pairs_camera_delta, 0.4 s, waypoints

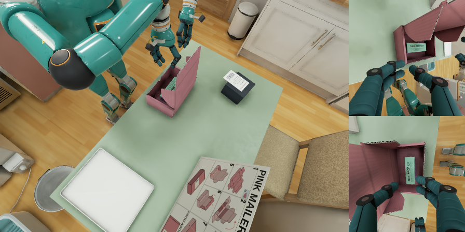R -29 -210 653, 9 52 85, -86 -39 34, 35, tips 0 -26 145, 12 26 146, -12 26 146. L 35 -343 784, -19 89 42, -48 28 -83, 8, tips 0 13 146, 12 -12 146, -12 -12 146. Base. Camera 717, 10 -43 -90

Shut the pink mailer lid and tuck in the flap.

R: position x=+35 y=-3 z=-83 rotation rx=-2.6 ry=+4.3 rz=-2.3 grip=+1 thumb thumb_x=+0 thumb_y=-1 thumb_z=+1 index index_x=+0 index_y=+0 index_z=+1 middle middle_x=+0 middle_y=+0 middle_z=+1 | L: position x=-24 y=+56 z=+12 rotation rx=-11.4 ry=-4.9 rz=+4.9 grip=+1 thumb thumb_x=+0 thumb_y=+0 thumb_z=+0 index index_x=+0 index_y=-1 index_z=+0 middle middle_x=+0 middle_y=+0 middle_z=+1 | base forward=+0 left=+0 turn_left=+0.0
